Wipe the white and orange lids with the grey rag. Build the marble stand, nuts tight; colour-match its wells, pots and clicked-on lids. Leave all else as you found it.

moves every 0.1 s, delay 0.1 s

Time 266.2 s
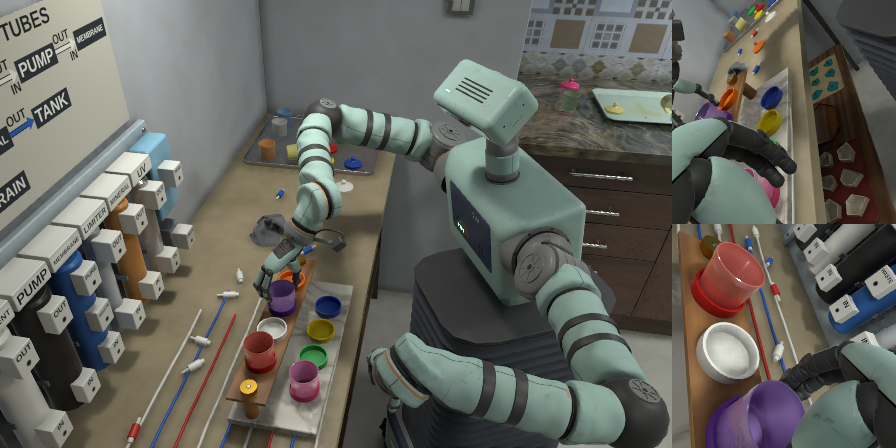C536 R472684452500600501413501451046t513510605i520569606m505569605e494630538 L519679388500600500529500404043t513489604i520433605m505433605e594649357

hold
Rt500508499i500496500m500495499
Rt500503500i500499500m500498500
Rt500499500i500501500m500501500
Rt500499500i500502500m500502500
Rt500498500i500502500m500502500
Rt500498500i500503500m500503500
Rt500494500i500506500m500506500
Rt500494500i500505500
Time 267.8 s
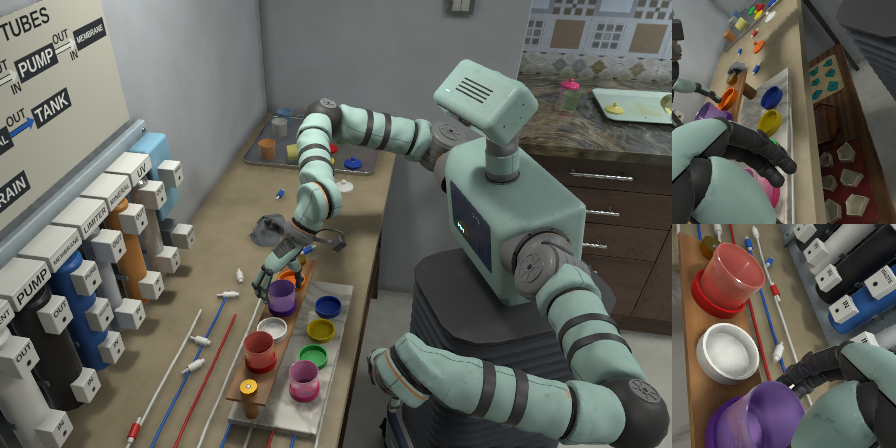C536 R472683452500600501413501451062t512502605i520577606m505576605e494630538 L519679388500600500529500404043t513489604i520433605m505433605e594649357

R501467501
R501461501
R501466501
R501475501
R501486502
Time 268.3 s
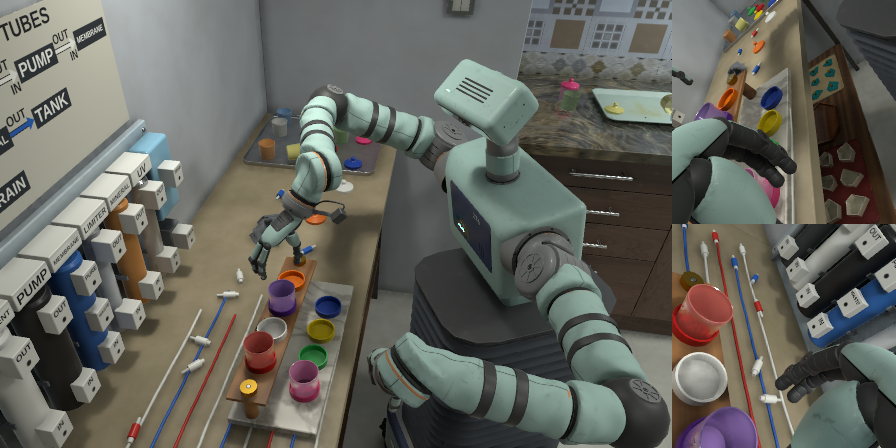C536 R472668452500600501413501451062t512502605i520577606m505576605e497623539 L519679388500600500529500404043t513489604i520433605m505433605e594649357

R500494502
hold
hold
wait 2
R502499501
hold
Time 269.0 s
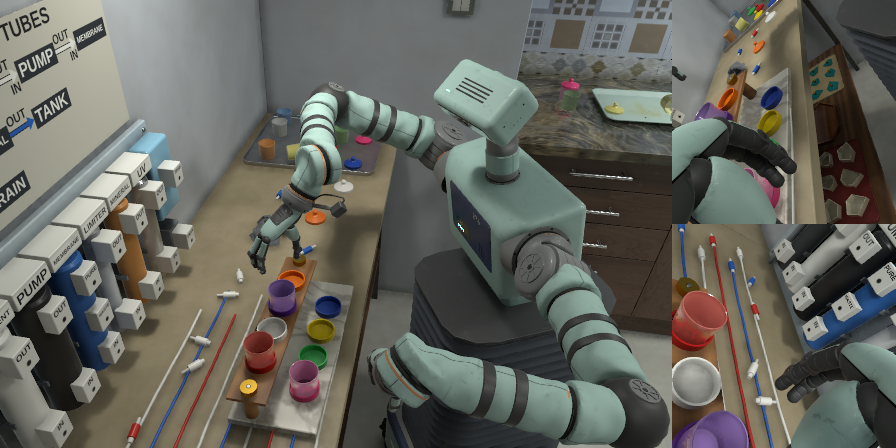C536 R472664452500600501413501451062t512502605i520577606m505576605e497621539 L519679388500600500529500404043t513489604i520433605m505433605e594649357

hold
hold
B500497497
B499488488
B498476476
B498464464
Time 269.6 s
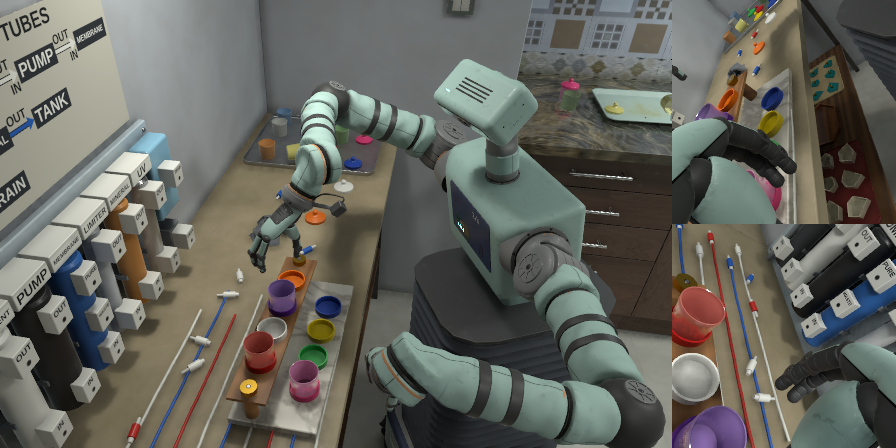C536 R472665455500600502412501453062t512502605i520577606m505576605e498621543 L517680390500600501527501404043t513489604i520433605m505433605e591649359

B497453453
B495445446
B494440441
B494438439
B494439439
